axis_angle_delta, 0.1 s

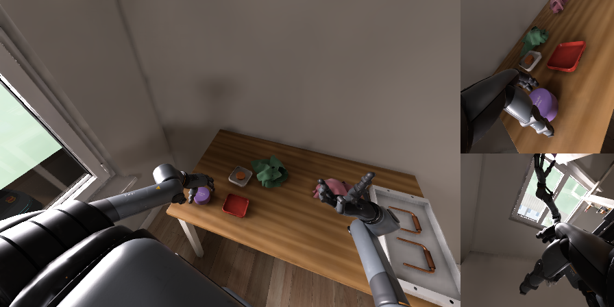R 510 -84 324, 0 36 93, -54 79 -30, 96, tips 17 -13 122, 29 106 124, 6 107 125, -13 40 67. L 397 357 36, -2 0 -100, -94 35 2, 92, tips 17 8 123, 29 -100 124, 6 -101 125, -17 -101 121. Camera 118 41 719, 59 35 -73, 52 -86 0

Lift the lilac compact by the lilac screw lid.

right position: 0.0 0.0 0.0; rotation: 0.03 -0.87 -0.49 0.1; gripper: 9.3; thumb: 0.0 0.5 0.1; index: 0.0 -0.4 0.1; middle: 0.0 -0.5 0.0; ring: 0.0 0.0 0.0
left position: 0.0 0.0 0.0; gripper: 8.1; thumb: 0.0 -0.6 0.0; index: -0.1 0.6 0.0; middle: 0.0 0.5 0.0; ring: 0.0 0.5 0.0
